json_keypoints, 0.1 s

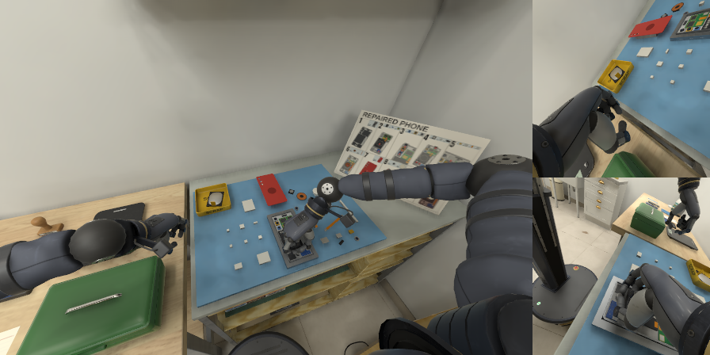R 346 -174 911, -28 1 -96, -6 100 3, 0, tips 18 35 106, 19 57 108, 7 43 68, -10 41 60, -21 40 54. L 440 168 969, 0 0 -100, -90 43 0, 6, tips 18 -32 106, 18 -61 108, 7 -43 74, -10 -40 66, -21 -39 59. Base. Camera 131 -20 1457, 71 -18 -68, -24 -97 0
{"right": {"points": [379.8, -175.6, 1026.4, 346.3, -184.4, 911.0, 345.1, -164.5, 911.6], "thumb": [17.6, 35.2, 106.3], "index": [18.6, 56.8, 108.0], "middle": [6.5, 43.4, 68.1], "ring": [-10.2, 40.9, 60.0], "little": [-21.5, 40.2, 54.4]}, "left": {"points": [439.7, 168.3, 1088.6, 428.4, 173.8, 968.6, 451.4, 162.7, 968.7], "thumb": [17.6, -31.8, 106.3], "index": [18.2, -61.4, 108.1], "middle": [6.6, -43.3, 73.9], "ring": [-10.1, -40.2, 65.8], "little": [-21.0, -38.9, 59.5]}, "base": [0.0, 0.0, 0.000]}

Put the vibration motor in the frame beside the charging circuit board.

{"right": {"points": [379.0, -175.2, 1018.5, 346.6, -184.5, 902.9, 345.2, -164.6, 903.4], "thumb": [18.3, 37.2, 105.0], "index": [19.2, 54.5, 106.6], "middle": [6.5, 43.5, 68.3], "ring": [-10.4, 41.2, 59.7], "little": [-20.6, 40.3, 54.9]}, "left": {"points": [439.5, 168.2, 1088.7, 428.0, 173.8, 968.7, 451.5, 162.5, 968.8], "thumb": [17.8, -32.1, 106.3], "index": [18.2, -61.3, 108.0], "middle": [6.5, -43.7, 73.5], "ring": [-10.2, -40.4, 65.4], "little": [-20.7, -38.8, 59.6]}}
